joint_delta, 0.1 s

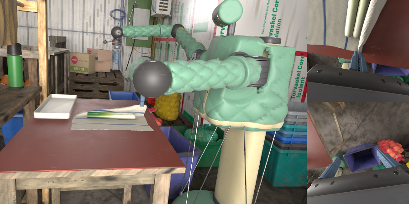R joints 12 112 -14 108 110 -82 12, 567 -683 237, 0 0 -100, 0 -100 0, 110. L joints 87 26 -91 131 -94 90 -79, 488 -54 74, 0 0 -100, -8 -100 0, 2. Torso joints 580. Base. Camera 771 1136 386, -27 -93 -24, -96 26 9

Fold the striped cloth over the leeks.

R499499500499500500499500 L491544491519487497476500 B500500500
